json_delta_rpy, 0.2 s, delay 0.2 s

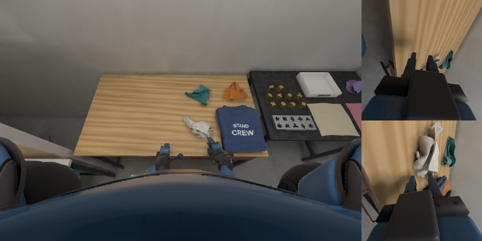R 388 -190 866, 80 18 -57, 56 12 82, 33. L 334 85 903, 67 -1 -74, 74 -2 67, 30. Base. Head 0 63. Camera 93 0 1743, 46 0 -89, 0 -100 0

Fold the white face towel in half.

{"right": {"position": {"x": 5.6, "y": 0.7, "z": -1.7}, "rotation": {"roll": 0.1, "pitch": -0.4, "yaw": 0.2}}}
